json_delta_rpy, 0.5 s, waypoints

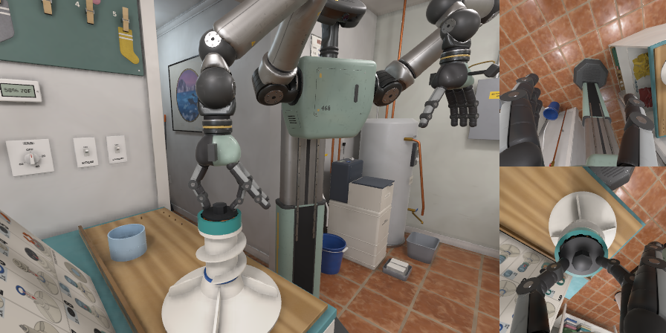R 379 -467 249, -1 0 -100, 37 93 0, 41, tips 0 -30 145, 23 95 135, 0 28 147, -23 98 133. L 382 153 412, 0 0 -100, 0 -100 0, 126, tips 0 76 145, 23 -74 147, 0 -74 147, -23 -74 147. Base. Camera 856 -541 425, -94 28 -20, 28 96 -1

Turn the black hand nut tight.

{"right": {"position": {"x": -0.5, "y": -1.1, "z": 0.0}, "rotation": {"roll": 0.3, "pitch": -0.2, "yaw": 63.8}, "thumb": {"thumb_x": 0.0, "thumb_y": 0.3, "thumb_z": 0.0}, "index": {"index_x": 0.0, "index_y": 6.8, "index_z": -6.2}, "middle": {"middle_x": 0.0, "middle_y": -0.2, "middle_z": -0.1}, "ring": {"ring_x": 0.0, "ring_y": 1.1, "ring_z": -1.2}}, "left": {"position": {"x": 0.2, "y": 0.1, "z": 0.0}}}
